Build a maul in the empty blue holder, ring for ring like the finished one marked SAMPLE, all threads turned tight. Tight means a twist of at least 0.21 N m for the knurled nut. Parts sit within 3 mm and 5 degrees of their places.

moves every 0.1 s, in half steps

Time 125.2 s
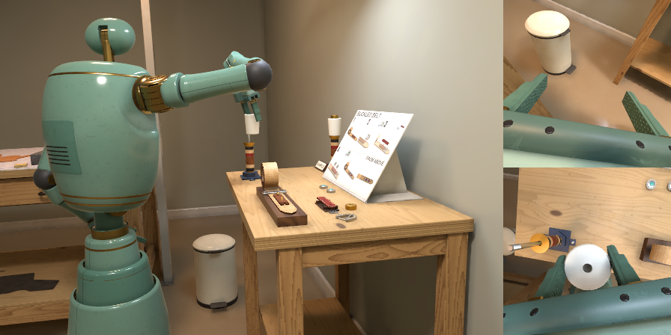C510 R504524640526595516554500416057e508486563 L371653690565554554557512419110e310568620

R488472533500462500500
R487472534500462500500
R488474535500462500500
R488476533502462501500
R488476533502462501500
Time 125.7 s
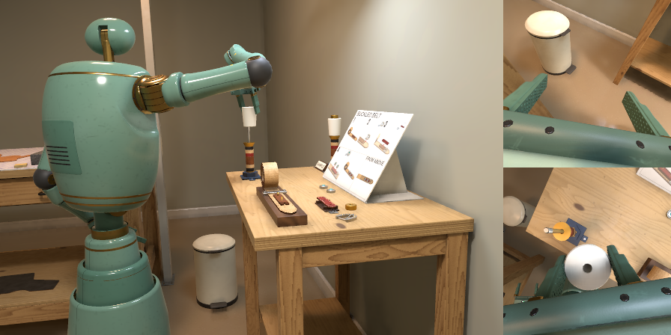C510 R501517649519595524579500439057e509483568 L371653690565554554557512419110e310568620

R486476532500462500500
R488476533501462498500
R488478533501462498500
R487480530502464501500
R488480528502466501500e497486519
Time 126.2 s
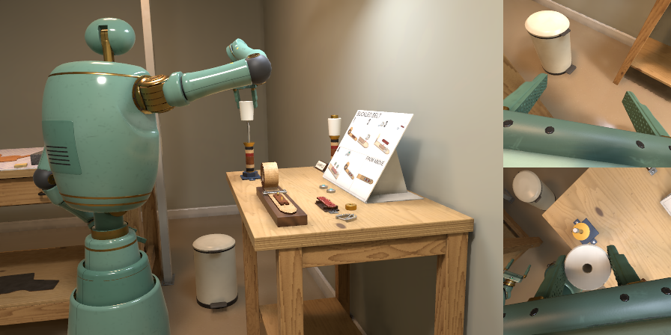C510 R498512658509595530595500469057e508481574 L371653690565554554557512419110e310568620

R490484522500474500500
R493488514500482500500
R496494507
hold
hold
R502498511
